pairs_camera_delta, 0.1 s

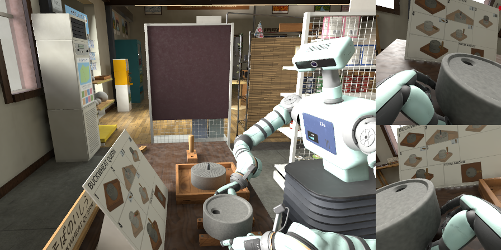R 121 285 791, -4 77 -64, -99 7 14, 26, tips 7 10 104, 16 70 105, 5 26 74. L 128 318 673, -12 34 93, 97 -16 18, 27, tips 7 -11 104, 15 -71 105, 4 -30 61. Base. Camera 517, -2 -96 -26

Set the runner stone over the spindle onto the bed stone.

R: position x=+3 y=-12 z=-5 rotation rx=-0.2 ry=-0.2 rz=+0.3 grip=-1 thumb thumb_x=+6 thumb_y=-1 thumb_z=+1 index index_x=+2 index_y=-1 index_z=+1 middle middle_x=+0 middle_y=-1 middle_z=-3 | L: position x=+2 y=-13 z=+1 rotation rx=-0.2 ry=+0.4 rz=+0.5 grip=+1 thumb thumb_x=+6 thumb_y=+1 thumb_z=+1 index index_x=+2 index_y=+2 index_z=+0 middle middle_x=+0 middle_y=+0 middle_z=+0 | base forward=+0 left=+0 turn_left=+0.0
